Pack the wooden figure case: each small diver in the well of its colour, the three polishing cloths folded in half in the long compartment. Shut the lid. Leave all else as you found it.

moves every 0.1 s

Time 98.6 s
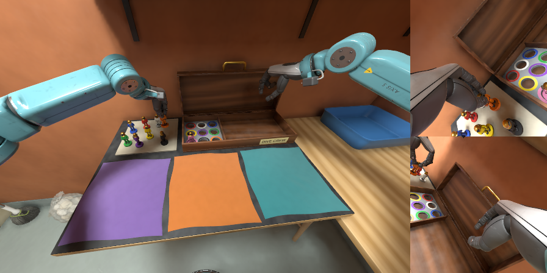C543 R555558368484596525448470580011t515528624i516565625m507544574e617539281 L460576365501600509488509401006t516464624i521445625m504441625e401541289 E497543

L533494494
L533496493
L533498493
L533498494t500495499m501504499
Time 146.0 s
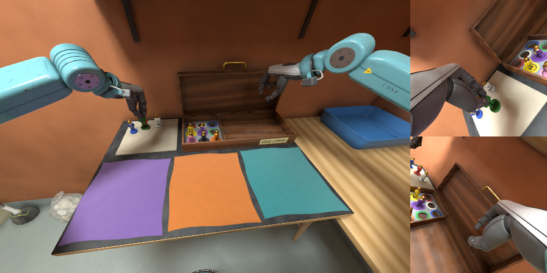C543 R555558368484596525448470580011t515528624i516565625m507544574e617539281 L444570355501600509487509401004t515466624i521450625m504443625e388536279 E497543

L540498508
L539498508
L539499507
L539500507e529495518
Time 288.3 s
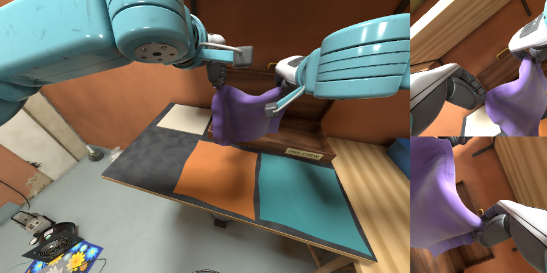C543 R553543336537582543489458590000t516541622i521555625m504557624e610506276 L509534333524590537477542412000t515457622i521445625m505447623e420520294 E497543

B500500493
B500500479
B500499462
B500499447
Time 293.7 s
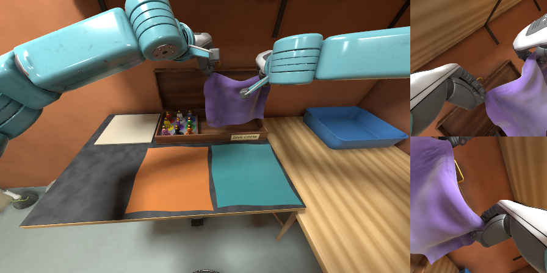C543 R548544362536578550489450586000t516541622i521555625m504557624e601509286 L503535361526586544478550416000t515457622i521445625m505447623e419527295 E497543

R496503522 L496503524502500499500
R497503522502500501500 L496503524503500499500
R497503521503500500500 L497503523
R497504521 L497504523502500499500
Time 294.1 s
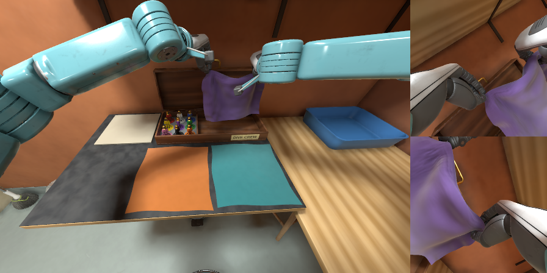C543 R547545370536577552490448584000t516541622i521555625m504557624e597511289 L502536370527584546478552417000t515457622i521445625m505447623e420529296 E497543

R498506521502499500500 L497505523e506502502
R498508521502499501500 L497508523502500500500
R499510520502500501500 L498510522502500500500
R498511519502500500500 L498512521502500500500
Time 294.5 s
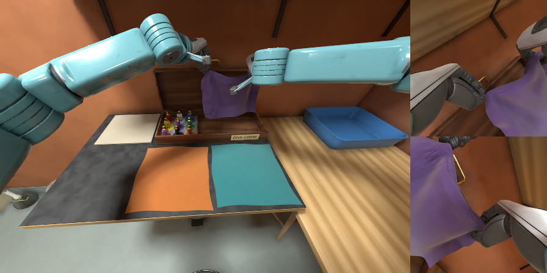C543 R546549380535576555490445583000t516541622i521555625m504557624e594514293 L501540380527583548478554419000t515457622i521445625m505447623e423531297 E497543

R498513519502500500500 L498513520502500499500
R499514518 L498514519
R499515517 L498516519502500499500
R499515516501500500500 L498515518
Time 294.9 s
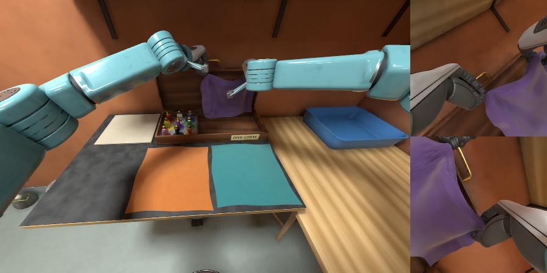C543 R546555387536575556490444582000t516541622i521555625m504557624e590519296 L500546389528582551479557420000t515457622i521445625m505447623e426535298 E497543

R499514514502500500500 L499514516
R499513512 L500512513501500500500
R500509508 L500510509
R499506505 L499507506
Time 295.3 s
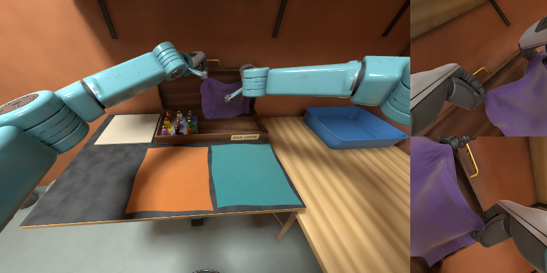C543 R545559391536574557490443581000t516541622i521555625m504557624e587522298 L500551393528581551479557421000t515457622i521445625m505447623e430538299 E497543

R500502503 L500503503
R500501501
hold
hold
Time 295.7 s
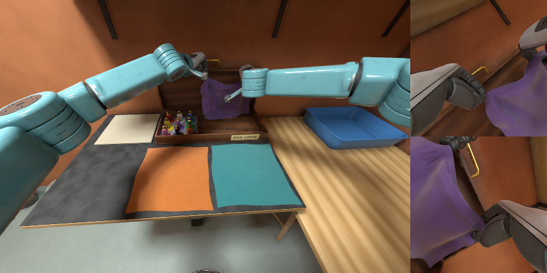C543 R545560392536574557490443581000t516541622i521555625m504557624e586523299 L500551394528581551479557421000t515457622i521445625m505447623e430539299 E497543

hold
hold
hold
hold
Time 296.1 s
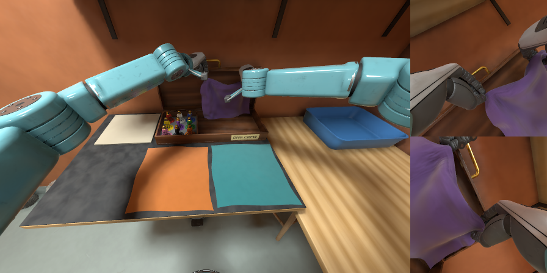C543 R545560392536574557490443581000t516541622i521555625m504557624e587523299 L500551394528581551479557421000t515457622i521445625m505447623e430539299 E497543

hold
hold
R500502501 L499502501
R500504502 L499505501
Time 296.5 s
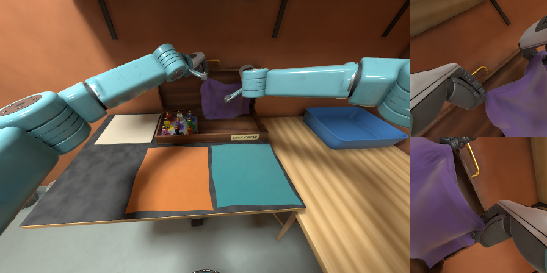C543 R545560392536574557490443581000t516541622i521555625m504557624e586523299 L500552394528581551479557421000t515457622i521445625m505447623e430539299 E497543

R500508503 L500509500499500500500
R500511504 L501511499498500500500
R499513503499500500500 L501512498498500501500e500501500
R499514501498500500500 L500512496498500501500e497500500
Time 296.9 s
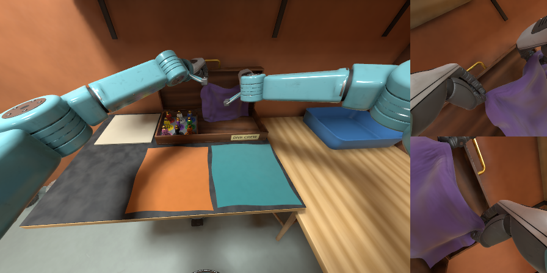C543 R545565394536575556490444582000t516541622i521555625m504557624e585525300 L500557394527583549479555419000t515457622i521445625m505447623e430541299 E497543

R500513497498500500500e499502501 L500510492497500501500
R500512493497499500500e502498499 L501510489497500501500
R501509490497500500500e504498498 L501508488497500500500
R501509489497500500500 L500508489497500500500
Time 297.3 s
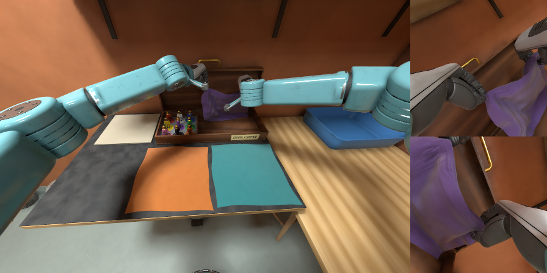C543 R545570391536577553490447584000t516541622i521555625m504557624e586525300 L500560389527585546478552417000t515457622i521445625m505447623e428541299 E497543

R501509489496500499500 L501508489497500501500
R501509489496500499500 L502509489496500501500
R501509489496500500500 L501509490496500501500
R500510490496500500500 L500509490496500501500
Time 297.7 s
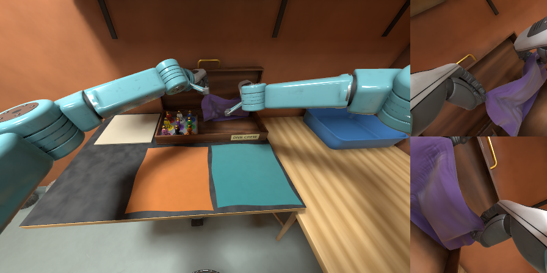C543 R546574386536579549489452587000t516541622i521555625m504557624e588525299 L500564385525587542478547415000t515457622i521445625m505447623e426542298 E497543

R500510490496500499500 L501509490496500501500
R501510490496500499500 L501509490496500501500
R501510490496500499500 L501509489496500501500
R501510490495500499500 L501509489496500501500
